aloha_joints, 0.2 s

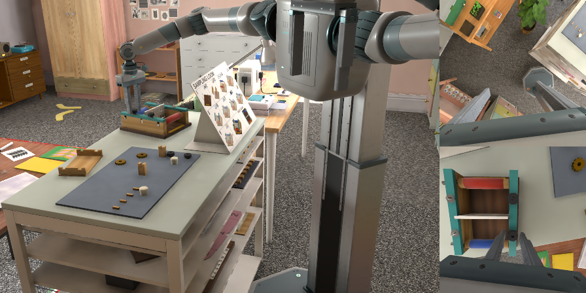R joints 48 84 -68 70 -87 70 -131, 429 -782 107, 0 0 -100, 91 42 0, 39. L joints 120 76 -81 123 -61 116 -125, 384 418 496, 0 0 -100, 0 -100 0, 128. Torso joints 855. Base. Camera 923 1087 698, -41 -83 -38, -89 45 -2
[2.093, 1.319, -1.422, 2.152, -1.067, 2.018, -2.180, 1.00, 0.835, 1.474, -1.188, 1.222, -1.514, 1.219, -2.278, 0.30, 0.855, 0.000, 0.000, 0.000]

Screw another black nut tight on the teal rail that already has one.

[2.093, 1.319, -1.422, 2.151, -1.066, 2.018, -2.180, 1.00, 0.832, 1.475, -1.184, 1.223, -1.514, 1.219, -2.694, 0.30, 0.855, 0.000, 0.000, 0.000]
